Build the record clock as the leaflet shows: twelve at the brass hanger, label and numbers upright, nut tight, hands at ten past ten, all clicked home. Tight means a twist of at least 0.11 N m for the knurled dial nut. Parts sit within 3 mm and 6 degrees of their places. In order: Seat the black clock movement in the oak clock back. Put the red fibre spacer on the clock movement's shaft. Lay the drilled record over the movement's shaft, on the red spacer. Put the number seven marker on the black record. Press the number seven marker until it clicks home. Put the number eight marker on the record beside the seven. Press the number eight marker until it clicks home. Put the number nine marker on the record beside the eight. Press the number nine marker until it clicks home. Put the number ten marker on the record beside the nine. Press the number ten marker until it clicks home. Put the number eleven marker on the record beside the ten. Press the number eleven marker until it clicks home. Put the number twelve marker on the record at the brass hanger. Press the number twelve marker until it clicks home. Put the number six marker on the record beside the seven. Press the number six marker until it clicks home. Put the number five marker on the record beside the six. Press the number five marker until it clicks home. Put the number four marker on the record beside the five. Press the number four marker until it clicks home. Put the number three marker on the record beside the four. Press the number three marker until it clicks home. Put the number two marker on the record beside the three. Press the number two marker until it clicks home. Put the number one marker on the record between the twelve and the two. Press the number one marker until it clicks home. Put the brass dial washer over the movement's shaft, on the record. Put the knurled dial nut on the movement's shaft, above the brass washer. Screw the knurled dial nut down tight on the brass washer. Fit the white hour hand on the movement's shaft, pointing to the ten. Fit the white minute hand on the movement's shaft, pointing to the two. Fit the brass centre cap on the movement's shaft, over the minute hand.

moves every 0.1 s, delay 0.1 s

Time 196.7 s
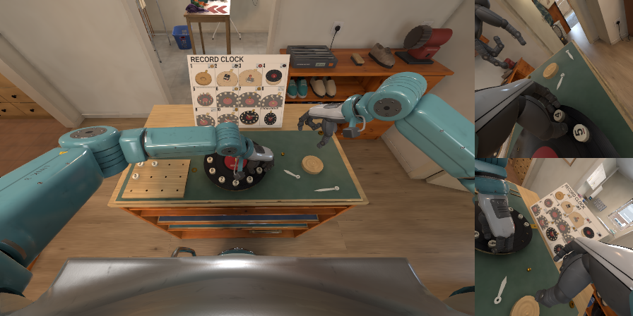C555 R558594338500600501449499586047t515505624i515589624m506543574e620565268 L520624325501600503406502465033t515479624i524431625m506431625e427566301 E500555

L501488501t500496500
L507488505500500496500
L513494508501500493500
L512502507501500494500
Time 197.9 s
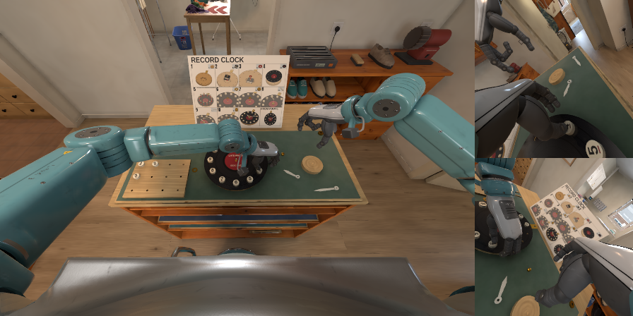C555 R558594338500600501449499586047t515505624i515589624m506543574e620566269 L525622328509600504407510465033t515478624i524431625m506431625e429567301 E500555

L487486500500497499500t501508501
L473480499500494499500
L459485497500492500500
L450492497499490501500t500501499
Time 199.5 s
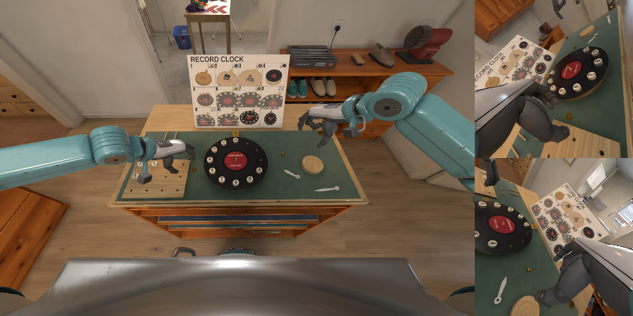C555 R558594338500600501449499586047t515505624i515589624m506543574e620565268 L450614324504600503437504423048t516485624i524422625m506422625e373552265 E500555

L444500497499489501500
L445500497499489501500
L445501497499489501500
L446503497499490502500
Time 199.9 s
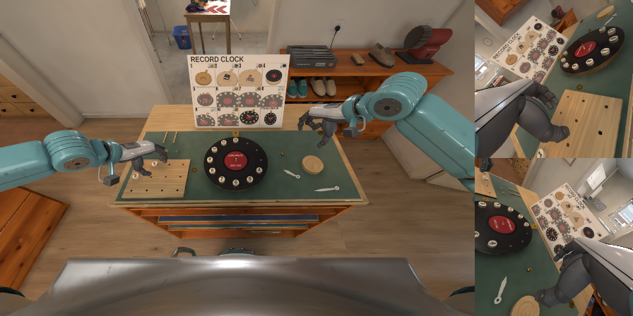C555 R558594338500600501449499586047t515505624i515589624m506543574e620565268 L427614322502600502450503413048t516485624i524422625m506422625e367545250 E500555

L452508498499491502500
L461514498499492501500
L477516499499495500500
L491514500
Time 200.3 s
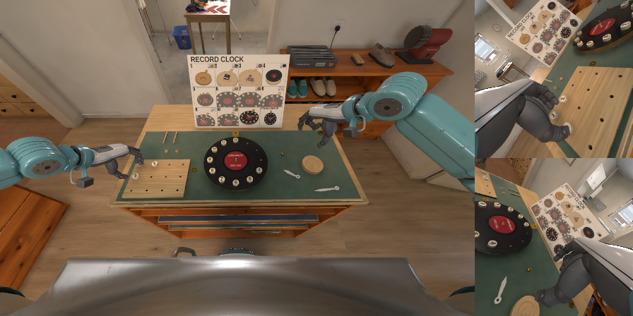C555 R558594338500600501449499586047t515505624i515589624m506543574e620565268 L407618321500600501462501407048t516485624i524422625m506422625e365541241 E500555

L499509500
hold
hold
hold
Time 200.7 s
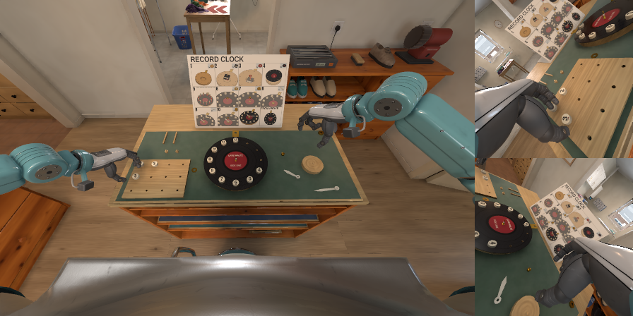C555 R558594338500600501449499586047t515505624i515589624m506543574e620565268 L404622321500600500464500407048t516485624i524422625m506422625e365542241 E500555

hold
L500508500t500495500i500505500m500505500
L501516500
L501519500m500505500
L500516500t499496500i500504500m500505500
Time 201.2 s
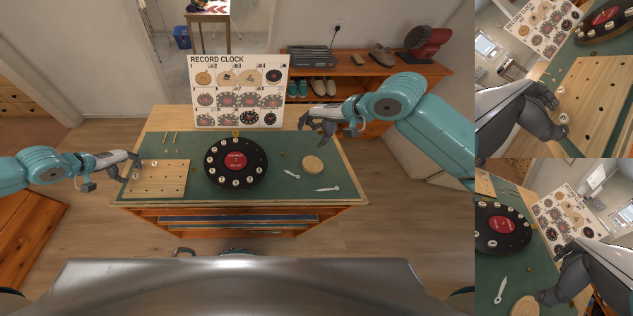C555 R558594338500600501449499586047t515505624i515589624m506543574e620565268 L405625321500600500464500407041t516482624i524426625m506425625e365543242 E500555

L500509500i500504500m500505500
L500503500t500497500i500504500m500505500
Lt500496500i500504500m500505500
Li500504500m500505500
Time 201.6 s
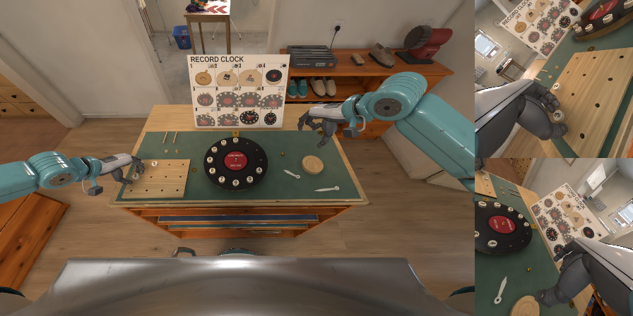C555 R558594338500600501449499586047t515505624i515589624m506543574e620565268 L405629321500600500464500407033t515479624i524430625m506431625e365545244 E500555

Lt500496500i500504500m500505500
Lt500496500i500504500m500505500
Lt500496500i500504500m500505500
Lt500495500i500504500m500505500
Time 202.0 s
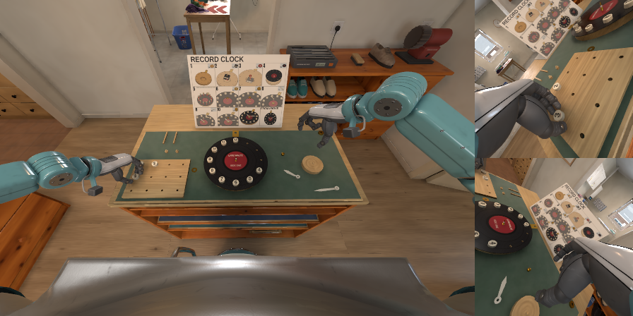C555 R558594338500600501449499586047t515505624i515589624m506543574e620565268 L405629321500600500464500407024t515475624i524435625m506438625e365545244 E500555

Lt500495500i500504500m500499500
Lt500495500i500504500
Lt500501500i500504500
Lt500498499i499501499m500503499
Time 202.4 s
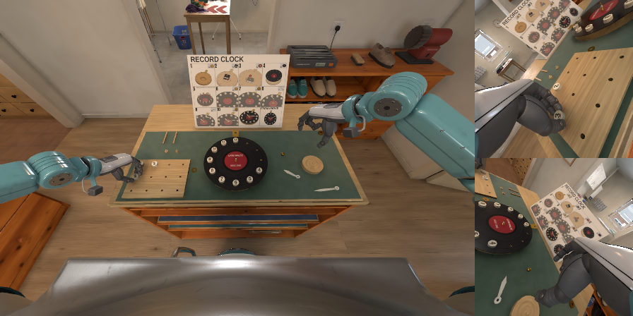C555 R558594338500600501449499586047t515505624i515589624m506543574e620565268 L405629321500600500464500407017t515471625i524439625m506438626e365545244 E500555

Lt501495499i499501499m500504499
Lt501495499
L500499500t500496499
L500494500
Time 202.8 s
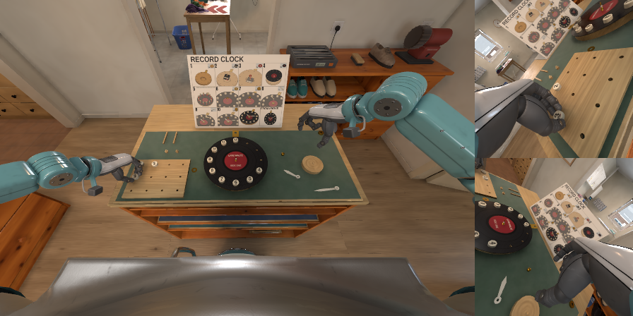C555 R558594338500600501449499586047t515505624i515589624m506543574e620565268 L405629321500600500463500407016t515470624i524440625m507439625e365545244 E500555

L500487500
L500479500
L502474500
L513470502500502500500
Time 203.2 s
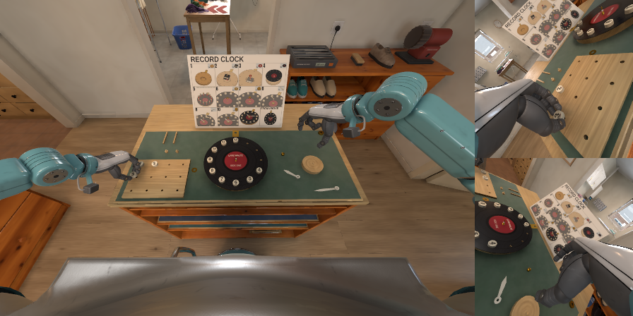C555 R558594338500600501449499586047t515505624i515589624m506543574e620565268 L405624321500600500464500407016t515470624i524440625m507439625e365543242 E500555

L527470504500504500500
L542479506500505500500
L552490507500506500500e506510529
L556497508500506500500
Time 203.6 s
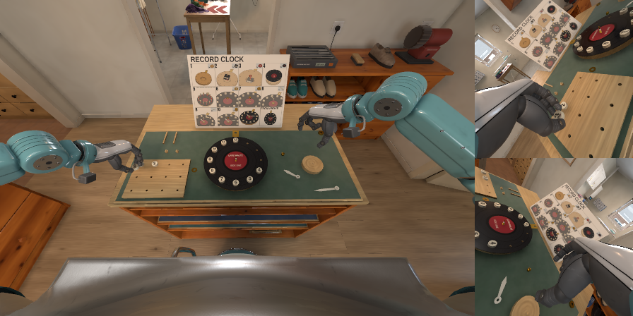C555 R558594338500600501449499586047t515505624i515589624m506543574e620565268 L415613322500600500459500409016t515470624i524440625m507439625e365542244 E500555

L556499509500506500500
L557501508500507500500
L557500508500507500500
L556500507500507500500
